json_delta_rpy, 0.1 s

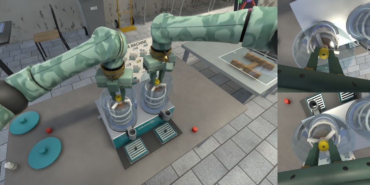R 550 -75 279, -1 0 -100, -40 92 0, 24. L 463 75 278, 0 0 -100, -5 -100 0, 24. Base. Head 0 49. Camera 153 -1 656, 66 0 -75, 0 -100 0

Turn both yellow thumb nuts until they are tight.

{"right": {"grip": 0.19}, "left": {"grip": 0.19}}
